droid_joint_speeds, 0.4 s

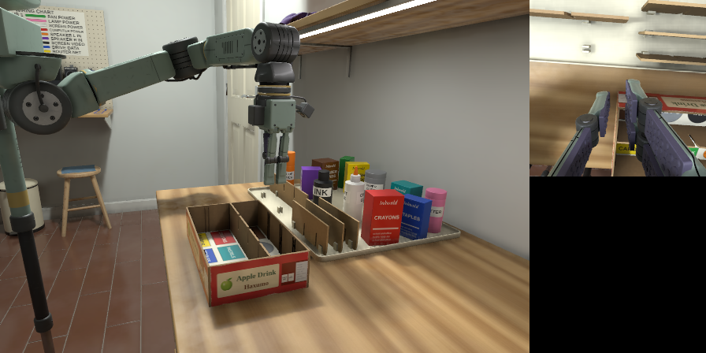R joints -28 109 88 99 71 89 -80, 688 -206 910, 0 0 -100, 14 -99 0, 16. Torso joints 612. Base. Camera 495 -831 1082, 26 93 -26, 96 -27 2

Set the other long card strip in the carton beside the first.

[-0.13, 0.00, 0.06, -0.06, 0.01, -0.03, -0.80, 0.87, 0.001, 0.000, 0.000, 0.000]
